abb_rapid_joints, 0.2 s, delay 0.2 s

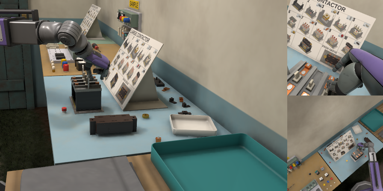R joints 15 94 90 38 -76 -37, 669 -22 125, -13 30 -94, 90 43 1, 8, tips 15 27 122, 16 65 123, 7 34 76, -8 30 71, -18 31 62. Torso joints 618. Base. Camera 928 -1185 479, -6 94 -34, 99 8 5
MoveAbsJ [14.7,94.0,90.1,37.9,-75.9,-37.2], vmax, fine, tool0;
g_MoveTo 7.6;
Set_thumb [14.9,26.9,122.4];
Set_index [15.8,65.3,122.6];
Set_middle [6.7,33.8,76.5];
Set_ring [-8.5,29.6,70.8];
Set_little [-17.7,30.7,61.8];
Set_torso [618.3];
Set_base [0.0,0.0,0.0];

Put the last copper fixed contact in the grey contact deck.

MoveAbsJ [16.0,96.1,101.1,34.1,-71.7,-25.3], vmax, fine, tool0;
g_MoveTo 6.6;
Set_thumb [14.8,28.9,122.1];
Set_index [15.8,65.6,122.6];
Set_middle [6.7,36.7,86.4];
Set_ring [-8.5,31.2,77.2];
Set_little [-17.8,32.0,68.9];
Set_base [0.0,0.2,0.0];
